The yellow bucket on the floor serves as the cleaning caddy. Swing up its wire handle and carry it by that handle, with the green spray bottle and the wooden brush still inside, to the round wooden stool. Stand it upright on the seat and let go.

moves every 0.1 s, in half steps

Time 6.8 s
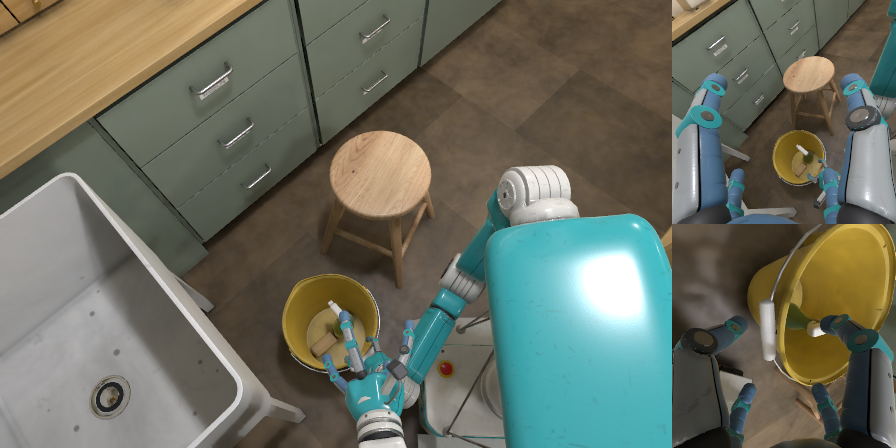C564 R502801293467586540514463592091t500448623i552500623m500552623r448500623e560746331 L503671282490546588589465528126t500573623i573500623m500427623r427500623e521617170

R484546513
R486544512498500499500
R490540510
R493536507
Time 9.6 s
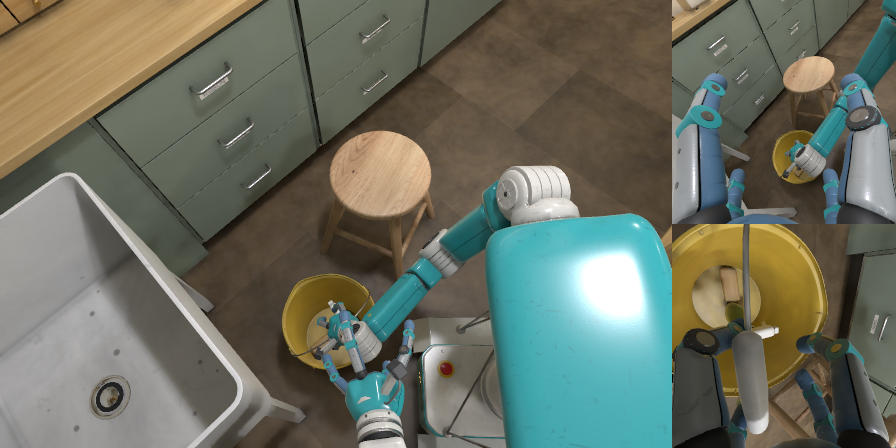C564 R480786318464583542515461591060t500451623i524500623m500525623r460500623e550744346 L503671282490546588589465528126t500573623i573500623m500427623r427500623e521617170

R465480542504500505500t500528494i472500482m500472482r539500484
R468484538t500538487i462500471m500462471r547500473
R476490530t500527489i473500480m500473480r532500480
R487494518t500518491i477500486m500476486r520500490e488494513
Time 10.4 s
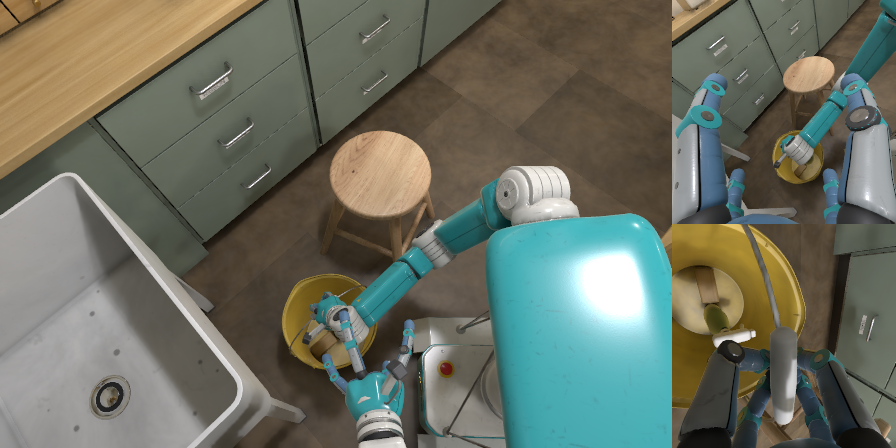C564 R473784325463582543516460590003t500490615i504500618m500506619r494500617e546742352 L503671282490546588589465528126t500573623i573500623m500427623r427500623e521617170

Rt500490509i516500505m500514505r486500506
Rt500486510
Rt500487509i515500504
Rt500498502i504500503m500503502r497500503
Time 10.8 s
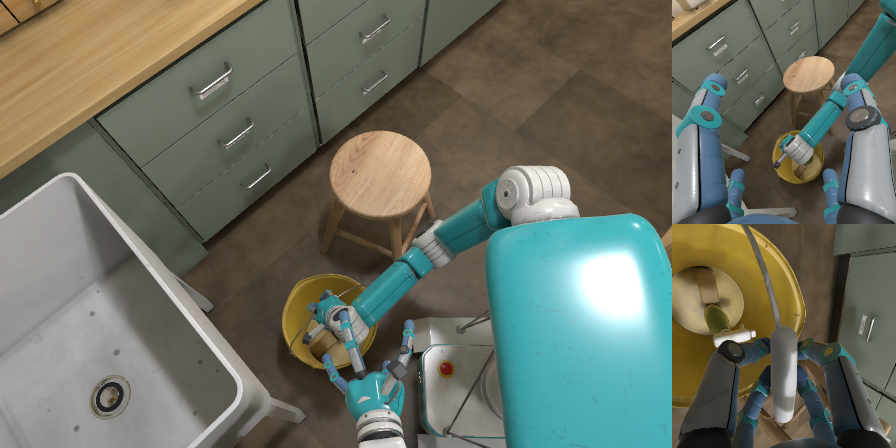C564 R473784325463582543516460590028t500477625i518500623m500518623r482500622e546742352 L503671282490546588589465528126t500573623i573500623m500427623r427500623e521617170

R500496500t500509498i497500501m500496500r503500501
Rt500512498i495500500m500495500
R500494500i494500500m500494500r506500500
R502492501t500506500i494500500m500495500r505500500
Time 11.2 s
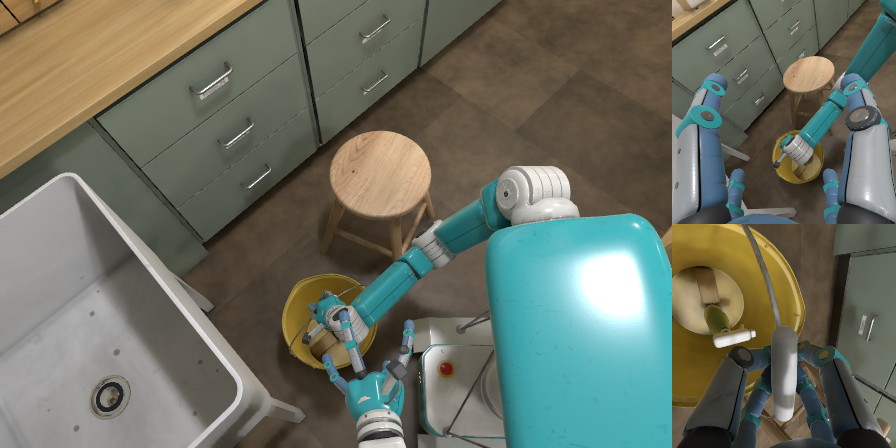C564 R473783325463582543516460590011t500488624i513500624m500513623r487500624e546742352 L503671282490547588589465528126t500573623i573500623m500427623r427500623e521617170

Rt500501500i494500500m500495500r505500500
Ri494500500m500494500r506500500
Ri499500499m500499499r506500499
Rt500500499m500500499r506500499
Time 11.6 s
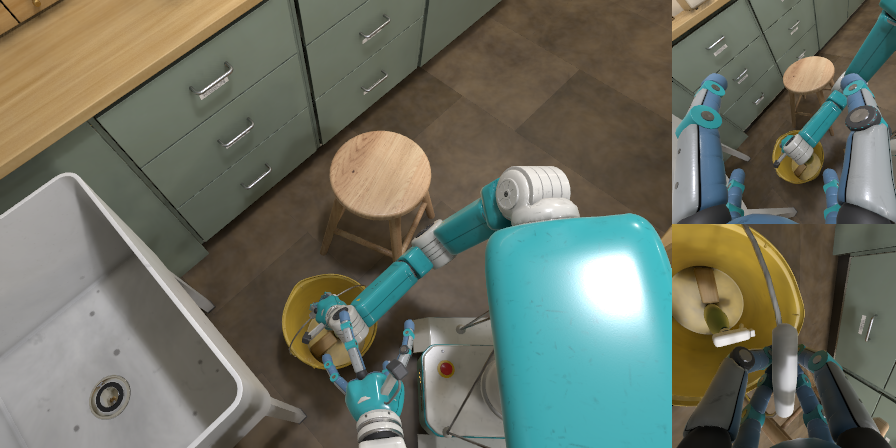C564 R473783325463582543516460590008t500488624i509500624m500509624r492500624e546742352 L503671282490547588589465528126t500573623i573500623m500427623r427500623e521617170

Rt500505498i493500497m500493497r506500497
R501494498t500517490i476500485m500476485r521500485 L503494500
R498488499t500524484i466500474m500467474r530500474e500492500 L503488500e501494498
R498478499t500521485i469500475e500482500 L503482500e503488500
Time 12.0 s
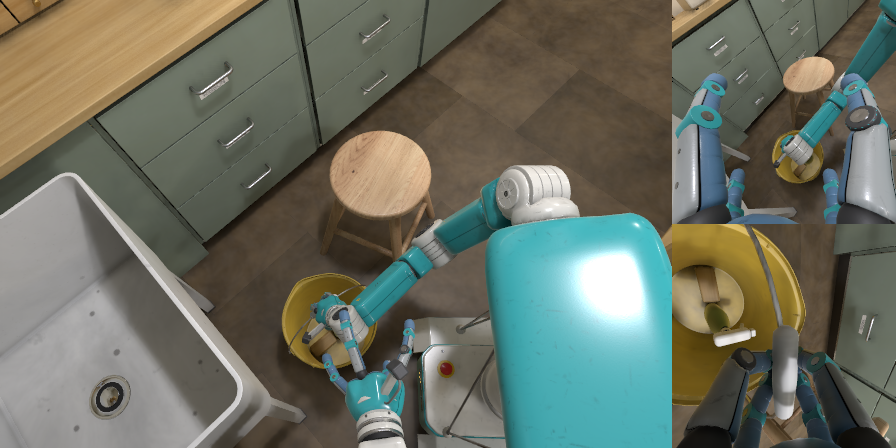C564 R473783326463582543516460590000t500492622i505500622m500506622r495500621e546742352 L503670282490547588589465528126t500573623i573500623m500427623r427500623e522616170

R498466499500500503500t500522484i468500472m500467470r531500472e501472498 L503474500e501482498
R501462498t500524481i466500467m500464465r533500468e501466498 L503470500e501480498
R500452497t500525480i464500464m500463462r534500465e501460498 L503462500e502476497
R501448498e502456497 L504458501e501476496
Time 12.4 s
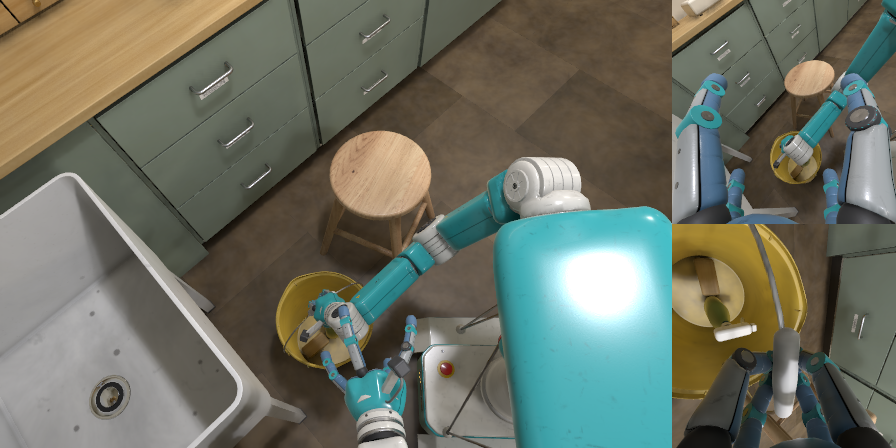C564 R472775325462582543516460590000t500493621i505500622m500506622r496500621e546735352 L503663282490547588589465528126t500573623i573500623m500427623r427500623e522612169

R501444498e502452497 L503452500500500503500e500476493
R503442500e501452498 L503448500e501476491
R501442498m500463461e501452498 L503446500e503476492
R502446497e502454497 L503450500e502476494
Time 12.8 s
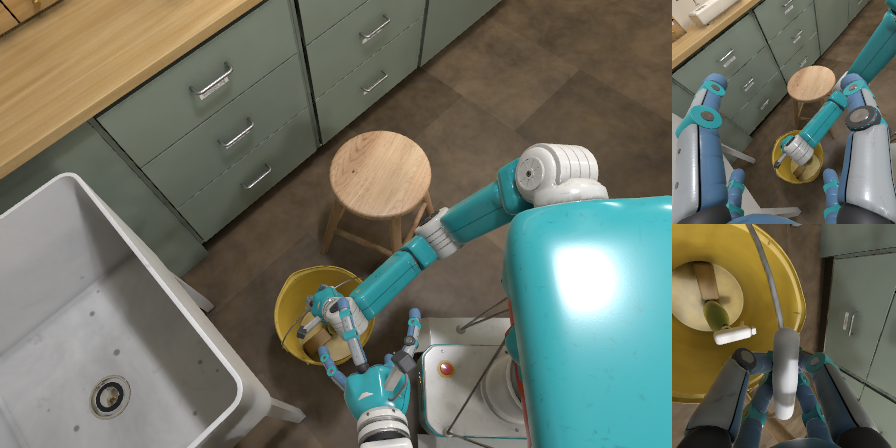C564 R473764325462582544516460590000t500493621i505500622m500506622r496500621e546725351 L503652282490546588590466528126t500573623i573500623m500427623r427500623e523606167

R501450498e504454498 L501456498e501474496
R503452500e503454500 L501458498e502472497
R503452500e503454500 L503456500e501472498
R501452498i465500465e503454500 L504456501e501472498
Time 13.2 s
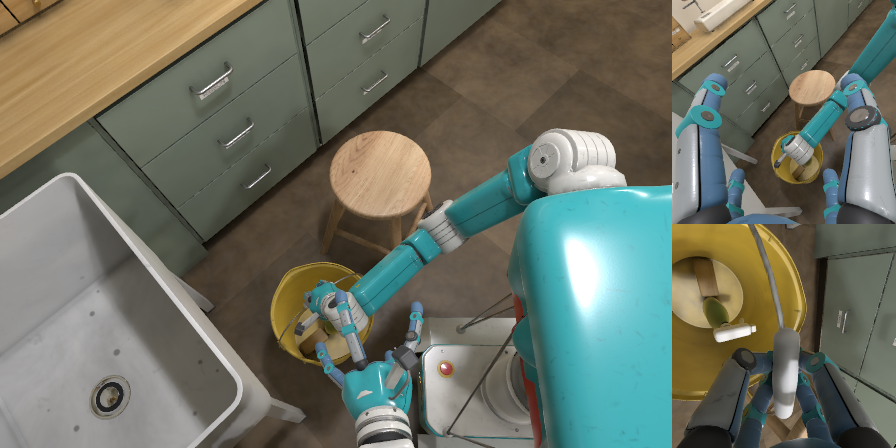C564 R473755325462582543516460590000t500493621i505500622m500506622r496500621e547715351 L503643282490546588590466528126t500573623i573500623m500427623r427500623e524600166

R501454498r534500466e502454497 L503458500e501472498
R503452500m500463460e504454498 L501458498e501472498
R503448500e503454500 L503454500e502472497
R501450498e501454498 L503454500e501472498
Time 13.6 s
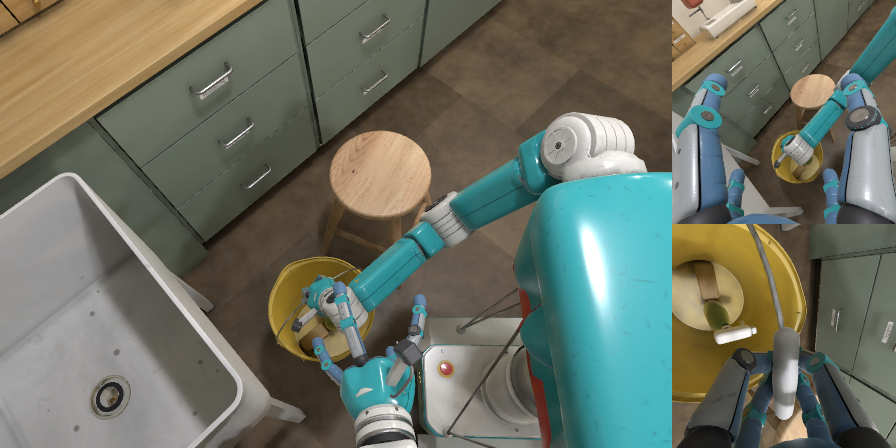C564 R473746325462582544516460590000t500493621i505500622m500506622r496500621e547705350 L503634282490546588590466528126t500573623i573500623m500427623r427500623e524594166

R501454498e502454497 L503458500e501470498
R504454498t500524481m500463459e504454498 L503458500e501470498
R504450498e503454500 L503456500e501470498
R501450498e501454498 L503454500e501468498
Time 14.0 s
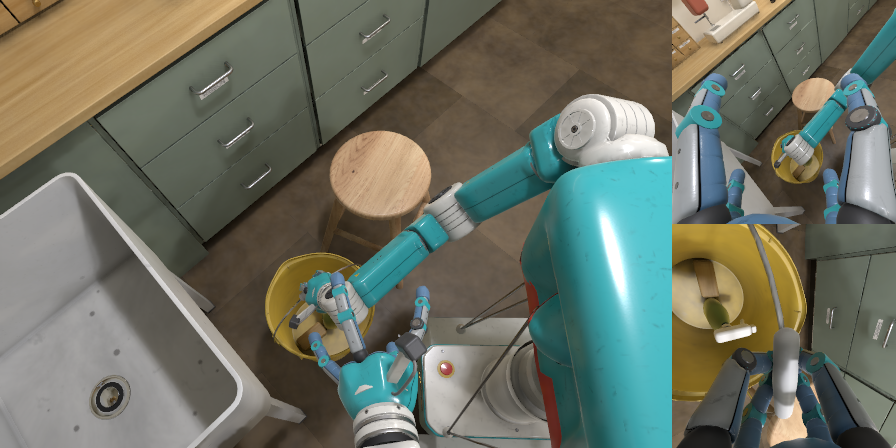C564 R473737325462582544516460590000t500493621i505500622m500506622r496500621e548695350 L503625282490546588590466528126t500573623i573500623m500427623r427500623e524588165

R501452498e501454498 L503456500e501468498
R503454500e503454500 L503458500e500470500
R503450500e503454500 L503454500500500500500e501468498
R501450498e501454498 L501454498e501468498
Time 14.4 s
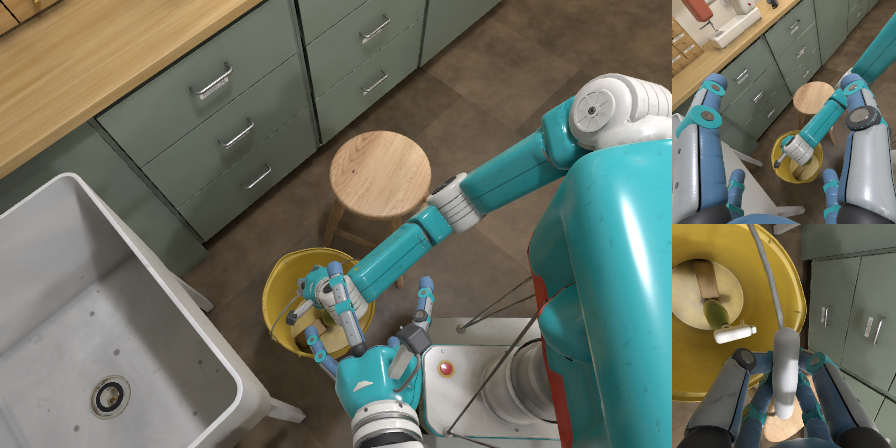C564 R473728325462582543516460590000t500493621i505500622m500506622r496500621e548685349 L503616282490547588590466528126t500573623i573500623m500427623r427500623e525581165

R501452498m500462458e501456498 L501456498e500468500
R503454500e503456500 L503458500e500468500
R503450500e503456500 L503456500e500468500
R503450500i465501466r533501467e501456498 L503456500e500468500
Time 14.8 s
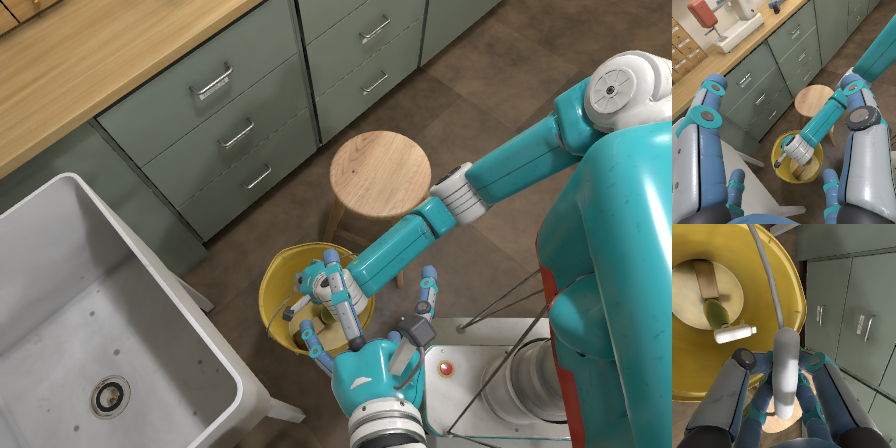C564 R473719325462582543516460590000t500493621i505500622m500506622r496500621e548675349 L503607281490546588590466528126t500573623i573500623m500427623r427500623e525574165

R503454500i465501466r533501467e501456498 L503458500e500468500
R503452500i465501466r533501467e501456498 L502456501501500498500e500468500
R501448498i465501466r533501467e501456498 L503454500e500468500
R504452498i465501466m500462457r533501467e501456498 L503458500e500468500
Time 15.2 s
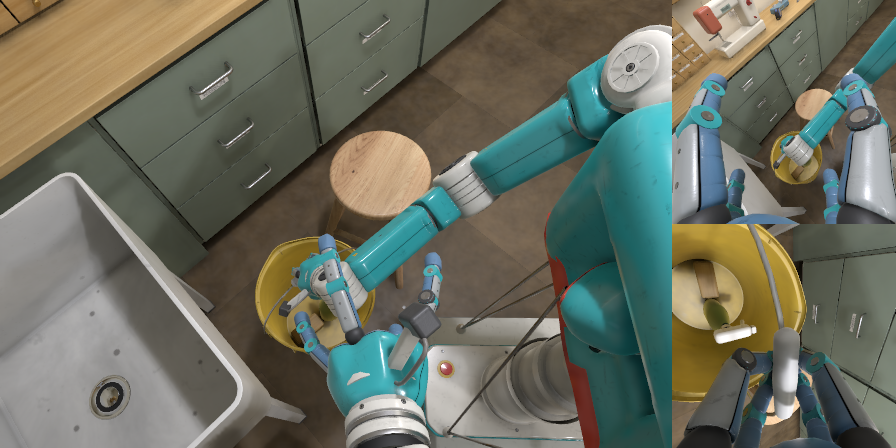C564 R473711325462582544516460590000t500493621i505500622m500506622r496500621e549666349 L503599282490546588589465528126t500573623i573500623m500427623r427500623e525567165

R504454498i465501466r533501467e501456498 L503458500e500468500
R503454500498500499500i465501466r533501467e501456498 L503458500e500468500
R501450498i465501466r533501467e500456500 L503454500e500468500
R501452498i465501466r533501467e500456500 L503456500e500468500
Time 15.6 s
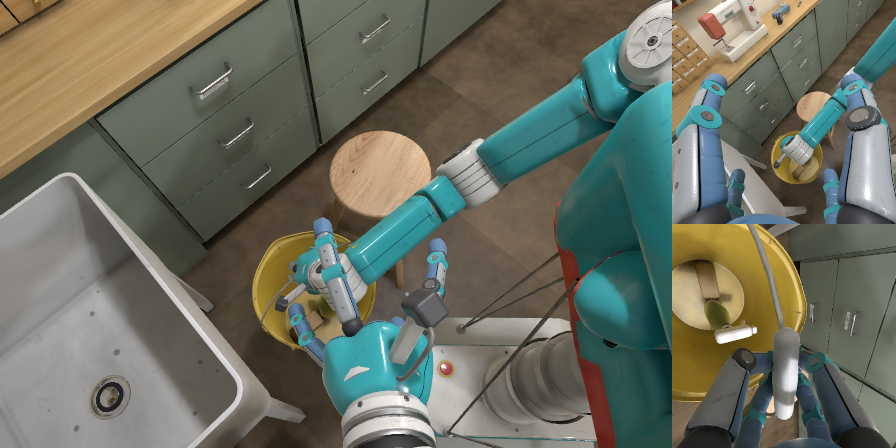C564 R473702325463582543516460590000t500493621i505500622m500506622r496500621e549656348 L503590282490546588589465528126t500573623i573500623m500427623r427500623e525560165

R503452500i465501466m500462456r533501467e501456498 L503456500e500468500
R504450498t500524482i465501466r533501467e501456498 L503456500e498468499
R504450498i465501466r533501467e501456498 L503456500e498468499
R504448498i465501466r533501467e500456500 L503454500e498470499
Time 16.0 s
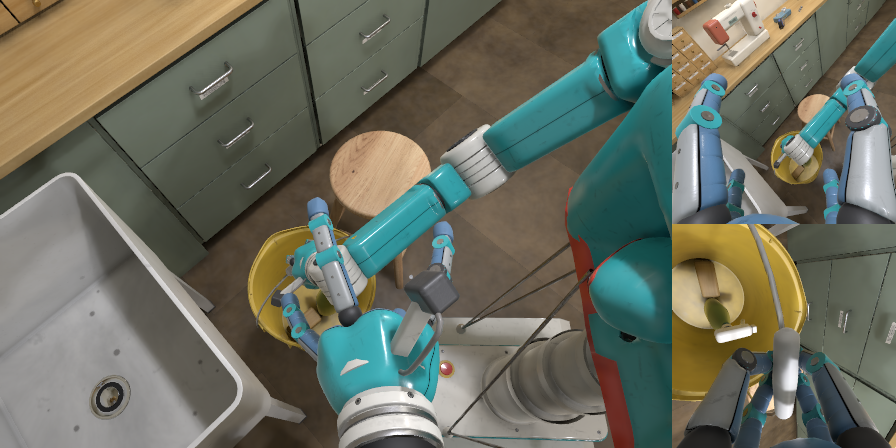C564 R473694325463582543516460590000t500493621i505500622m500506622r496500621e549647348 L503582282490546588589465528126t500573623i573500623m500427623r427500623e525553164

R503450500i465501466r533501467e500456500 L503454500e498472499
R501454498i465501466r533501467e500456497 L503458500e498472499
R503460500i465501466m500462455r533501467e500456497 L503464500e496474499
R503466500i465501466r533501467e501462498 L506470499e496480499
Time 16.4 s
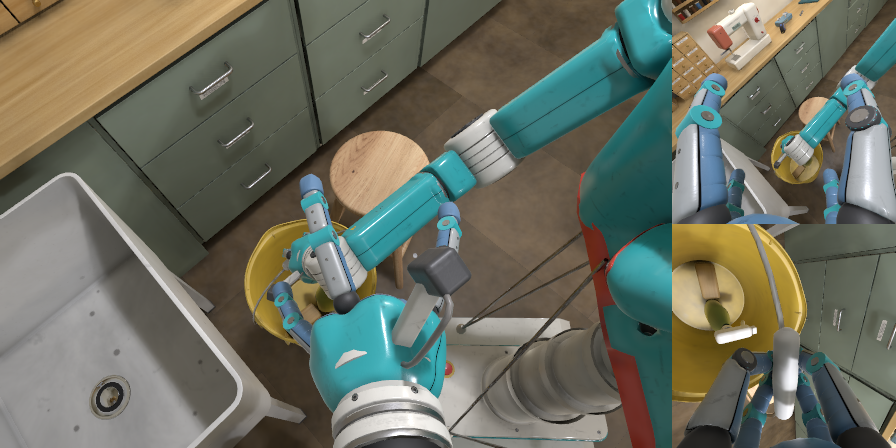C564 R473685325463582543516460590000t500493621i505500622m500506622r496500621e549637348 L502573282490546588589465528126t500573623i573500623m500427623r427500623e524547164

R503474500i465501466r533501467e500474497 L506478499e497490498
R504480498i465501467r533501468e498486499 L503484500e497502500
Ri465501467r533501468 Le497508500
Ri465501467r533501468
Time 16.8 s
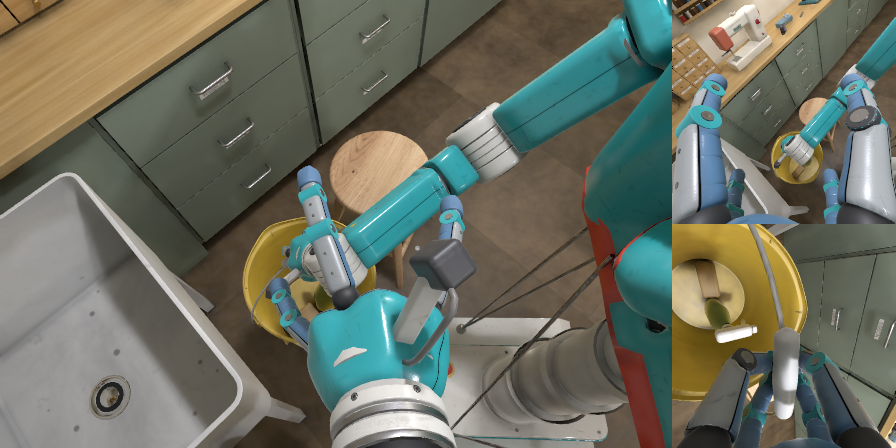C564 R473683325463582543516460590000t500493621i505500622m500506622r496500621e549634348 L502571282490546588589465528126t500573623i573500623m500427623r427500623e524546164

Ri465501467r533501468
Ri465501467r533501468
Ri465501467r533501468
Rt500523482i465501467m500462454r533501468
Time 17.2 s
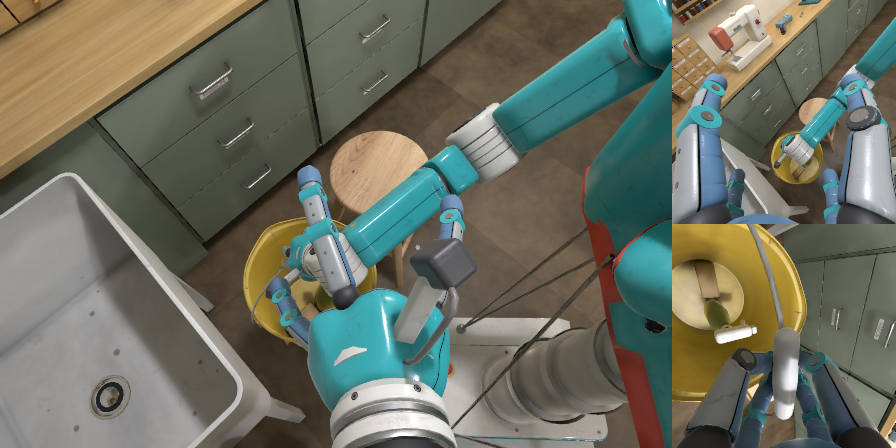C564 R473683325463582543516460590000t500493621i505500622m500506622r496500621e549634348 L503571282490546588589465528126t500573623i573500623m500427623r427500623e524547164

R503488502i465501467r533501468
R505484506i465501467r533501468
R510476514i465501467r533501468
R512466521i465501467r533501468
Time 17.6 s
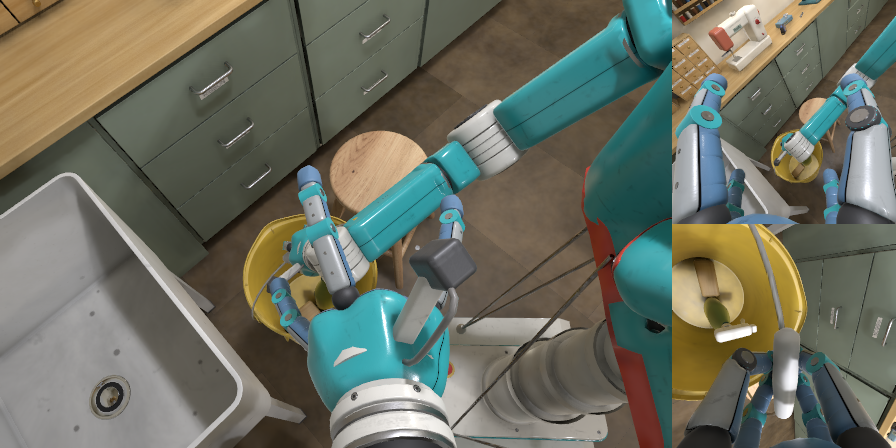C564 R474681327463582543516460590000t500493621i505500622m500506622r496500621e550634350 L502571282490546588589465528126t500573623i573500623m500427623r427500623e524547164

R517456532500498500500i465501467r533501468
R520450541i465501467m500461453r533501468
R527444556500496500500i465501467r533501468
R531438566500492500500i466501467r533501468
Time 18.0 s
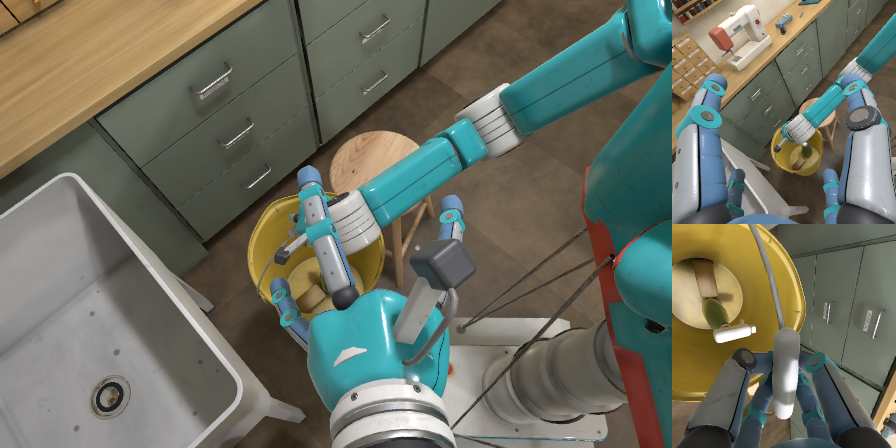C564 R477673336462582542514460591000t500493621i505500622m500506622r496500621e554636359 L503571282490546588589465528126t500573623i573500623m500427623r427500623e524547164

R538440578503490500500i466501467r533501468e535496582
R542444589503488500500i466501467r533501468e544490590
R545452596500486500500i466501467r533501468e554486593
R545460599500484500500i466501467m500461452r533502468e564482592
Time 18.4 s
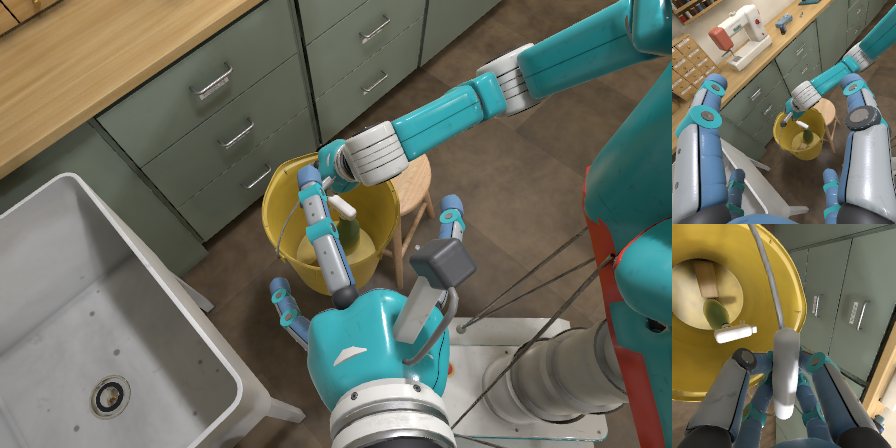C564 R487662358457582538505460592000t500493621i505500622m500506622r496500621e564634377 L503571282490546588589465528126t500573623i573500623m500427623r427500623e524546164

R546472601500484500500i466502467r533502468e571476590
R546482601500484500500i466502467r533502468e578470587
R547490602500484500500i466502467r533502468e584462582
R546496604500484500500i466502468r533502469e588456573
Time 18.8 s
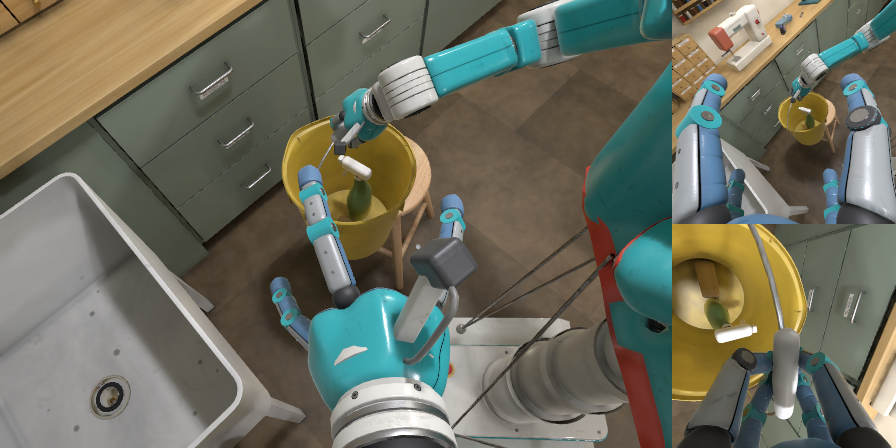C564 R496660380453582533493460591000t500493621i505500622m500506622r496500621e581628396 L503571282490546588589465528126t500573623i573500623m500427623r427500623e524546164

R546502604502484501500i466502468r533502469e588450565
R546504601502486501500i466502467r533502468e584446558
R544504597500488500500i466502467m500461451r533502468e574444548
R541502591500492500500i466502467r533502468e564446538
